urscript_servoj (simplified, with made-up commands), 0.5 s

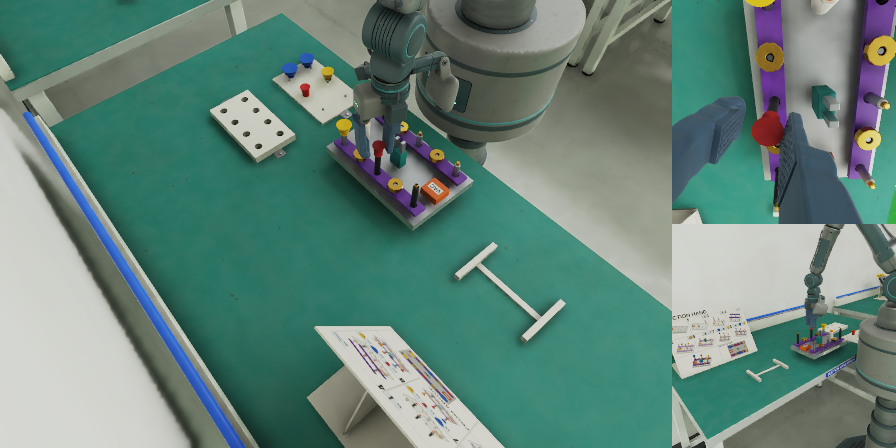R joints -14 29 129 0 22 -57, 430 96 962, 1 0 -100, -95 32 -1, 34. Torso joints 281. Base. Camera 872 547 1652, -31 -45 -84, -79 61 -3
servoj([-0.2370, 0.5016, 2.2566, -0.0081, 0.3755, -0.9991])
rq_move(158)
set_torso([0.281])
set_base([0.000, 0.000, 0.0000])

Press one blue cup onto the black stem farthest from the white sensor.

servoj([-0.2407, 0.4716, 2.2627, -0.0106, 0.3983, -0.9941])
